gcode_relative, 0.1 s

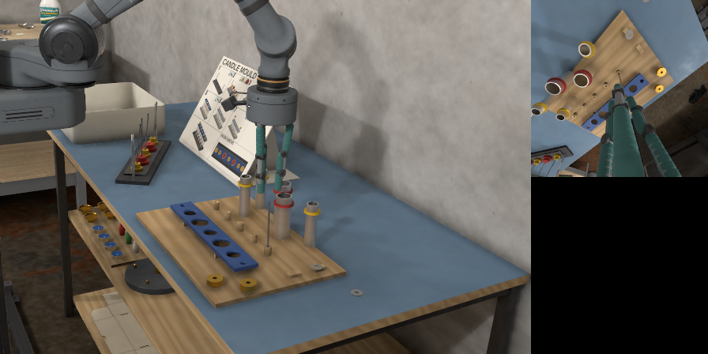R 454 -316 172, 0 1 -100, -4 -100 -1, 30. Base. Camera -214 -1425 693, 48 80 -37, 87 -50 5

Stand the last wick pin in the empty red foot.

G91 G1 X0.0 Y-3.3 Z-1.7
